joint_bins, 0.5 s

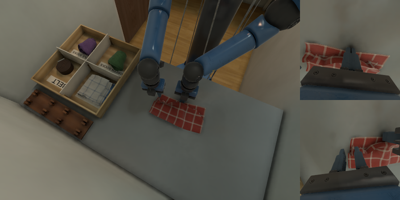R joints -19 3 76 7 -82 2, 399 -78 60, -9 9 -99, -27 96 11, 27. L joints -35 -4 75 -5 -67 48, 351 47 19, 12 2 -99, -18 98 0, 2. Torso joints 838. Base. Camera 664 74 731, -30 -22 -93, -50 86 -4

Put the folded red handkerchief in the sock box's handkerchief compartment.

117 113 158 108 136 93 81 128 128 128 128 128 128 15 128 128 128 128
